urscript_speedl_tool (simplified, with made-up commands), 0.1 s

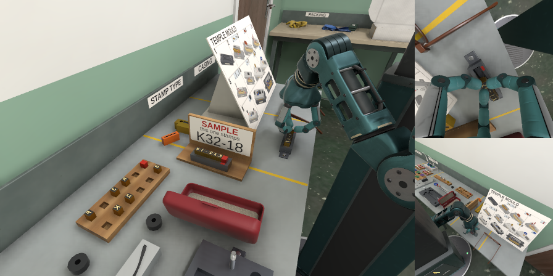R 237 360 532, 1 100 -1, 8 -1 -100, 11, tips 0 -14 135, 12 7 137, -12 7 135. Base. Camera 395, 0 59 81, 100 0 0

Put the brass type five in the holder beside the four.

speedl(in_tool([-0.004, 0.007, 0.017, 0.00, 0.00, 0.00]), a=5)
rq_move(255)
set_thumb([0.000, -0.011, 0.011])
set_index([0.000, 0.000, 0.000])
set_middle([0.000, 0.000, 0.000])
set_base([0.000, 0.000, 0.00])
